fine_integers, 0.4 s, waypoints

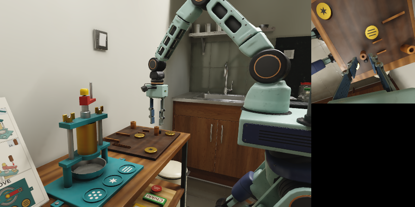R 496 -109 92, -1 1 -100, 99 -10 -1, 40. Base. Camera 78 727 339, 45 -88 -17, -89 -46 1
49600,-10932,9247,-23254,-20973,26,4027,0,0,0

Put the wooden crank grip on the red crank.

49507,-10885,5477,-23314,-21029,-97,4026,3,15,0
